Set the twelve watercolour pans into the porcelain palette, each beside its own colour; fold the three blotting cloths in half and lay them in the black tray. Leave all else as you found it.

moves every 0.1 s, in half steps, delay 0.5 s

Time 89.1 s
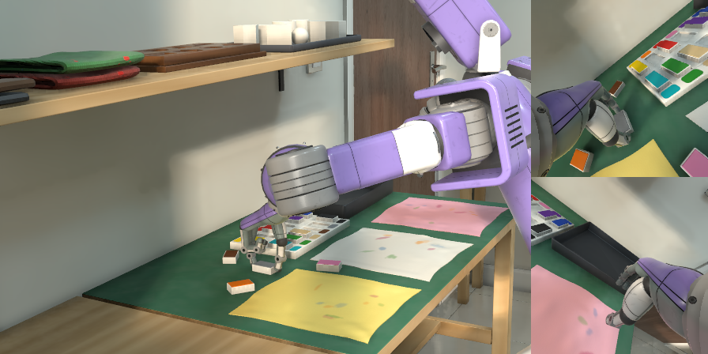C513 R586612738500600500415500552061t515509625i524585625m506585625r490540566e682562713 L496630622500600500581500442027t515483624i515424625m506456574r490459566e512567533

Lm500500497r500500497
L500496500
L500478500m500500497r500499497
L502460506e497482503
L514456529m500500497r500499498e483478527
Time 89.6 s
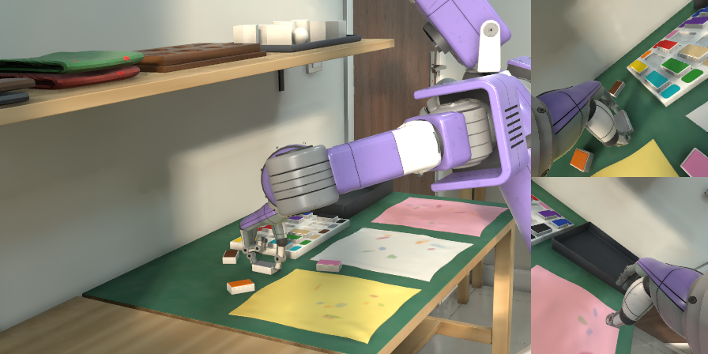C513 R586612738500600500415500552061t515509625i524585625m506585625r490540566e682562713 L496630622500600500581500442026t515481624i515425625m506456570r490459562e512567533

L527466554e470490558
L536476576500498500500m500499498r500499498e462500585
L540484585500496500500e462504602
L543488593e466504611
L544490590500498500500e476504614
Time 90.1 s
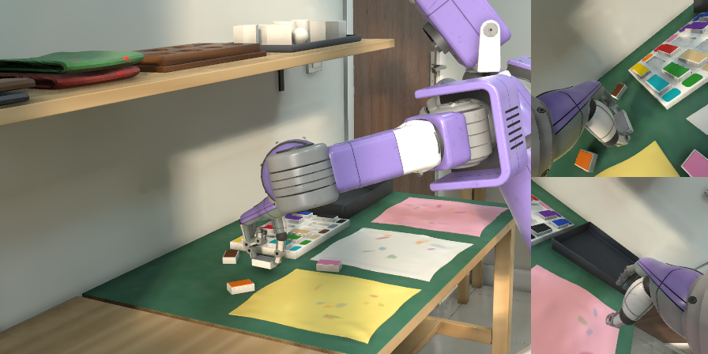C513 R586612738500600500415500552061t515509625i524585625m506585625r490540566e682562713 L496625622500600500581500442026t514481624i515425625m506456565r490459558e512565533

L544492590500498500500e485506615
L544494590500496500500e493506613
L544500590e501506612
L544504590500498500500e509504611
L541506589500498500500
